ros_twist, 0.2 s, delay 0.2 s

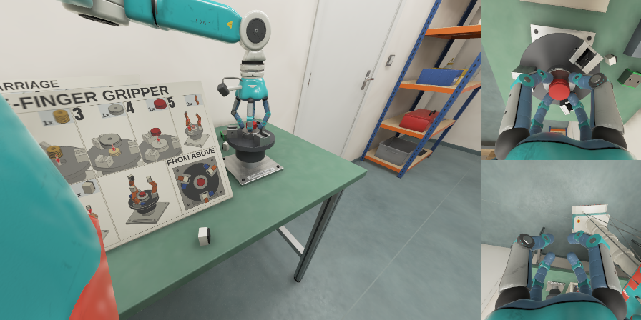R 398 -325 322, 0 -1 -100, -67 75 0, 33, tips 0 -23 123, 23 0 123, 0 23 123, -23 0 123. L 489 357 145, 1 -1 -100, -59 81 -1, 37, tips 0 25 123, 25 0 123, 0 -25 123, -25 0 123. Base. Head 44 33. Camera 140 62 318, 60 58 -55, 70 -72 0

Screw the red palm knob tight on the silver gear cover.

right_twist: {linear: {x: 0.000, y: 0.000, z: 0.000}, angular: {x: 0.00, y: 0.00, z: 0.00}}
right_gripper: {position: 0.033}
right_thumb: {thumb_x: 0.000, thumb_y: 0.000, thumb_z: 0.000}
right_index: {index_x: 0.000, index_y: 0.000, index_z: 0.000}
right_middle: {middle_x: 0.000, middle_y: 0.000, middle_z: 0.000}
right_ring: {ring_x: 0.000, ring_y: 0.000, ring_z: 0.000}
left_twist: {linear: {x: 0.000, y: 0.000, z: 0.000}, angular: {x: 0.00, y: 0.00, z: 0.00}}
left_gripper: {position: 0.027}
left_thumb: {thumb_x: 0.000, thumb_y: -0.023, thumb_z: 0.000}
left_index: {index_x: -0.020, index_y: 0.000, index_z: 0.002}
left_middle: {middle_x: 0.000, middle_y: 0.031, middle_z: 0.000}
left_ring: {ring_x: 0.031, ring_y: 0.000, ring_z: 0.000}
cmd_vel: {linear: {x: 0.000, y: 0.000}, angular: {z: 0.00}}
head: {pan: 0.00, tilt: 0.00}
